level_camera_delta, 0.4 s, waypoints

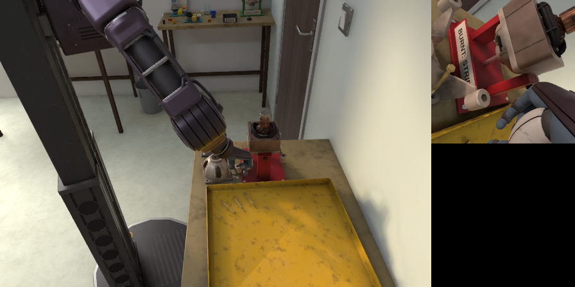R 52 683 692, 15 95 -27, 83 3 56, 7, tips 13 25 105, 13 54 106, 5 36 62, -8 34 56, -18 33 50. Base. Camera 767, -3 62 78, 100 4 0

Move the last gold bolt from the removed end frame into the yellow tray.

R474476562520488526500t500500500i500500500m500500500r500500500l500500499 B500500500
